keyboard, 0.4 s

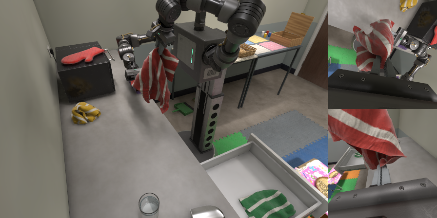R -124 571 907, 39 32 -86, -89 -10 -45, 2. L -23 348 859, -19 91 36, -57 -40 72, 12. Camera 1739, 0 63 78, 100 0 0

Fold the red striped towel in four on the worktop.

R> a9 r54 w27 i9 e1 x1 L> d8 f20 s29 i3 q4 l2 x4
